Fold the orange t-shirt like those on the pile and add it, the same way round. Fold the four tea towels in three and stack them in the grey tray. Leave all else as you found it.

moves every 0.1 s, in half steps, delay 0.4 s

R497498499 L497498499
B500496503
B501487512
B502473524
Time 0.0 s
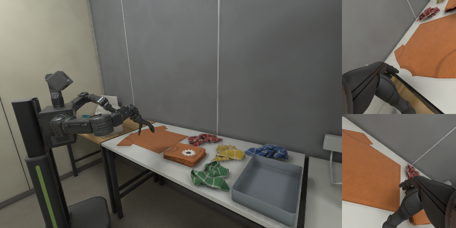C515 R449601523500600500588500547081t513490603i518589604m503590605r489590602l476588586e414556437 L373596602500600500412500453081t513510603i518411604m503410605r489410602l476412586e291547636

B503460535
R505502491 L505498491 B504449544
B505441551
B506436555
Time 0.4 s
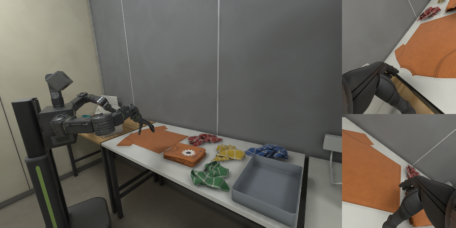C515 R451601525500600499586500550081t513490603i518589604m503590605r489590602l476588586e419556437 L372596601500600499414500450081t513510603i518411604m503410605r489410602l476412586e290547631

B507435557
B507438556
B506442551
B504450544
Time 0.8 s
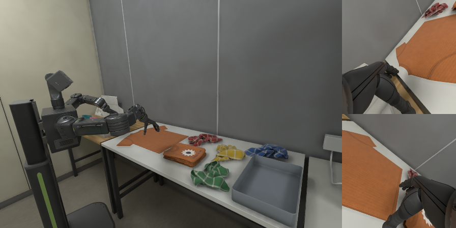C515 R460601525500600500580500560081t513490603i518589604m503590605r489590602l476588586e435556434 L373596591500600500420500439081t513510603i518411604m503410605r489410602l476412586e287547615

B503460535
B502473524
B501486512
hold
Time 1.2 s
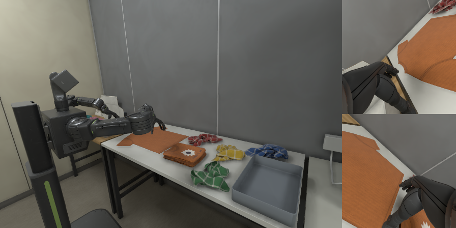C515 R471601528500600500568500573081t513490603i518589604m503590605r489590602l476588586e465556436 L374596578500600500432500427081t513510603i518411604m503410605r489410602l476412586e285547585

hold
hold
hold
hold
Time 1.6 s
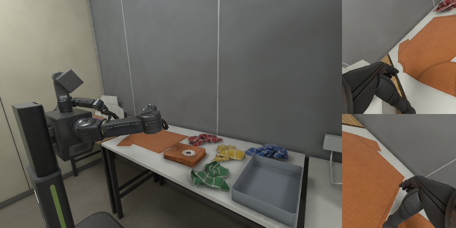C515 R474601530500600500565500576081t513490603i518589604m503590605r489590602l476588586e472556437 L375596575500600500435500424081t513510603i518411604m503410605r489410602l476412586e285547578

hold
hold
R497506493500496500500t500501500i500499500m500499500r500499500l500499500 L504510489500504500500t500499500i500501500m500501500r500501500l500501500
R496514486500492500500t500506501i500494501m500493500r500493500l500495503 L511520480500508500500t500494501i500506501m500507500r500507500l500505503
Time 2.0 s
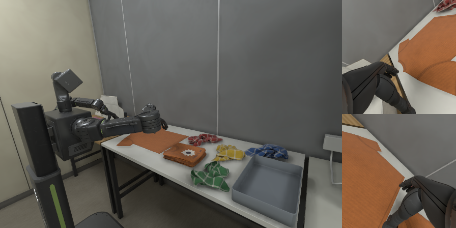C515 R474601530500600500565500576081t513490603i518589604m503590605r489590602l476588586e472556437 L374596576500600500435500424081t513510603i518411604m503410605r489410602l476412586e285547578

R496526476500488500500t500511501i500488501m500488500r500488500l500492504 L518534468500510500500t500489501i500511501m500512500r500512500l500508504
R495532469500486500500t500515501i500486501m500488500r500488500 L523542459500510500500t500485501i500514501m500512500r500512500
R493538466500486500500t500513500i500488500m500488500r500488500l501493503 L528550450500510500500t500487500i500512500m500512500r500512500l501507503
R493542464500486500500t500512500i500489500m500488500r500488500l501492502 L531554447500512500500t500488500i500511500m500512500r500512500l501508502
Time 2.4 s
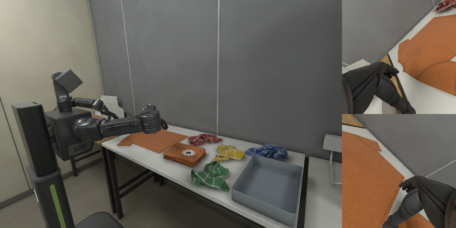C515 R473602529500600500563500577081t513492604i518587605m503588605r489588602l476586587e472556436 L375597575500600500434500425081t513508604i518413605m503412605r490412602l476414587e286547578

R493546464500486500500t500502500i500499500m500495500r500494500l500492502 L532558444500512500500t500498500i500502500m500505500r500506500l500508502
R494548461500486500500t500512499i500495500m500497500r500494500l500491501 L532560444499512498500t500487499i500505500m500503500r500506500l500509501
R494548463500488500500t500502500i500498500m500498500r500498500l500498500 L531560447499512498500t500498500i500502500m500502500r500502500l500502500e572516514
R493546466500488500500t500504500i500496500m500495500r500497500l500496500 L528558450499512498500t500496500i500504500m500505500r500504500l500504500
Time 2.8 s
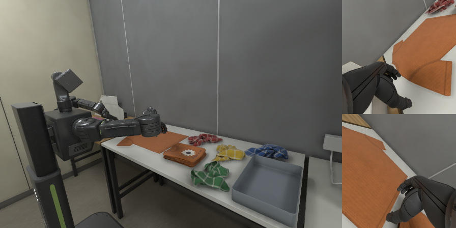C515 R473608525500600500557500582051t513508605i518570606m503572605r490572602l477576591e472559430 L380605568499600500430500429051t513492605i518429605m503428605r490428602l477423591e294548581

R493542470500486500500t501509499i500494499m500496499r500498500 L523554457500512500500t500491498i500506499m500504499r500502500
R496540476500486500500t502525494i500487498m500493499 L518548466500510500500t502476494i500513498m500507499
R496536482t500498500i500499500m500499500 L513542475500508500500t500502500i500501500m500501500
R496534486500494500500t499491501e498504490 L509538481499506498500
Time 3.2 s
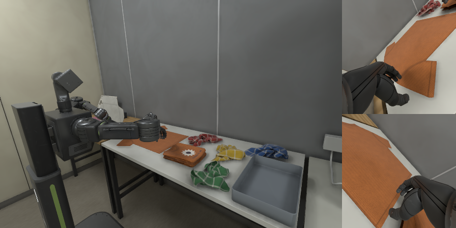C515 R472615519500600500552500585041t513514604i518567606m503568605r490567602l477570592e471562425 L384613560500600500426500433041t513486604i518433606m503432605r490433602l477430592e303550583

R496532491500496500500i500506501 L507534486499504498500i500494501
R496532491500496500500 L505532487499504498500
R497530493i500501500 L504532489500504500500
R499528492500496500500 L502528490
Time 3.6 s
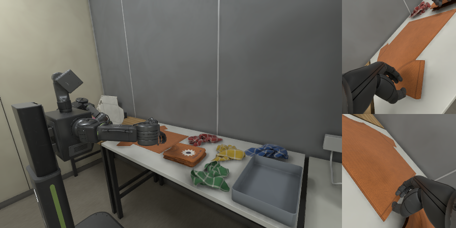C515 R472621516500600500546500589025t513524603i518560605m503563605r490565602l477567592e470564421 L388621555499600500422500437025t513476603i518440605m503437605r490435602l477433592e311554585

R499522494 L501522493500504500500
R500518496 L502518495
R498510496502498499500
hold
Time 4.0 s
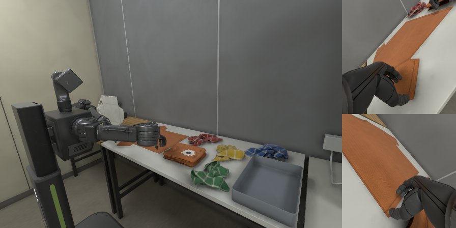C515 R472627514500600500544500590037t512515604i518564605m503564605r490565602l477567592e470565420 L389627553500600500421500439038t513486604i518436605m503436605r490435602l477433592e315558585

hold
R497500499500500500500
hold
hold
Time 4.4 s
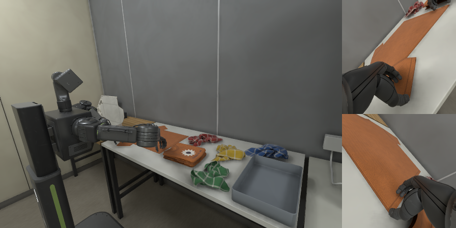C515 R472629514500600500543500590037t512515604i518564605m503564605r490565602l477567592e469566420 L389630552500600500420500440038t513486604i518436605m503436605r490435602l477433592e316560585

hold
hold
R497496499 L496498500
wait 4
R498502501 L500502500
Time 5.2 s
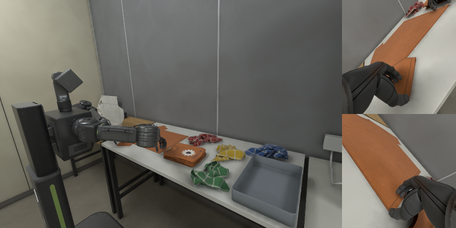C515 R472630514500600500543500590037t512515604i518564605m503564605r490565602l477567592e469566420 L389630552500600500420500440038t513486604i518436605m503436605r490435602l477433592e316560585

R499506503 L501508502
R502512505 L502512504
R502516505 L502516505
R502516505 L502514505
R501512506 L503512503
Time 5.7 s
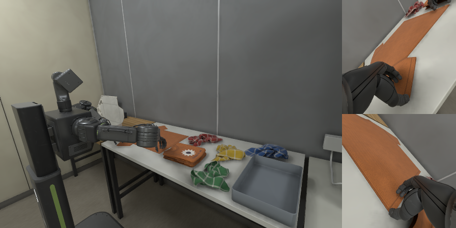C515 R471630514500600500543500590037t512515604i518564605m503564605r490565602l477567592e469566420 L389630553500600500420500440038t513486604i518436605m503436605r490435602l477433592e316560585

L501508502
L500504500
Li500499500
hold
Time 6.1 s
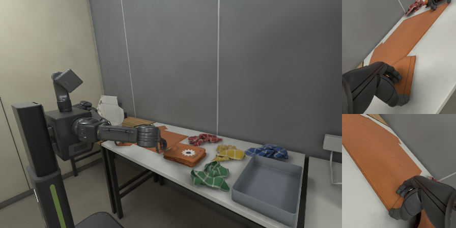C515 R472632515500600500543500590037t512515604i518564605m503564605r490565602l477567592e470567421 L390632554500600500420500440038t513486604i518436605m503436605r490435602l477433592e316562586

hold
R499502498502500499500t500505500i500495500m500495500r500495500l500496500 L497504499501500497500t500495500i500505500m500504500r500505500l500504500
R499502498504500498500 L497504499503500497500
R500502500504500498500i500495500m500495500r500495500l500496500 L500504500503500497500i500505500m500504500r500505500l500504500
R501502502t500504500i500495500m500495500r500495500l500496500 L501504502t500496500i500505500m500504500r500505500l500504500
R502502504502500499500i500495500r500495500l500496500 L503504503i500505500m500504500r500505500l500504500
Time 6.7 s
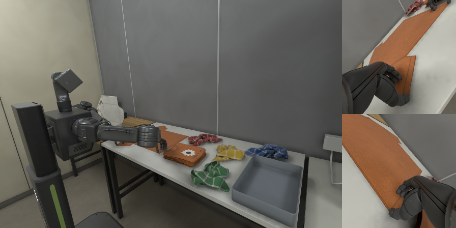C515 R472633515500600500543500590037t512515604i518564605m503564605r490565602l477567592e470568422 L390633554500600500420500440037t513486604i518436605m503436605r490435602l477433592e316562586

R501502506t500504500i500495500m500495500r500495500l500496500 L503504503t500496500i500505500m500504500r500505500l500505500e504498500
R501502506t500504500i500494500m500495500r500494500l500495500 L503504503t500496500i500505500m500504500r500505500l500505500e506498499
R501502506t500504500i500494500r500494500l500495500 L503504503t500496500i500505500m500504500r500505500l500505500e506498499
R502502505t500504500i500494500m500495500r500494500l500494500 L503504503t500496500i500506500m500504500r500505500l500506500e504498500
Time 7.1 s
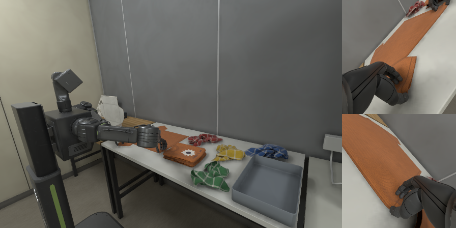C515 R472633516501600502543498590025t512520604i518558605m503558605r490558602l477561592e470568422 L390633554502600501420502440027t512482604i517442605m503441605r490442602l477439592e316563586

R502502505t500504500i500494500m500495500r500494500l500494500 L504504505t500496500i500506500m500504501r500505500l500506500
R502502505t500504500i500494499m500495500r500494500l500494500 L504504505t500496500i500506500m500504501r500505500l500506500
R501502506t500505500i500493500m500495500r500494500l500494500 L503504503t500495500i500506499m500504500r500506500l500506500
R501502506t500505500i500494500m500495500r500494500l501494500 L503504503t500495500i500507500m500505500r500506500l500506500
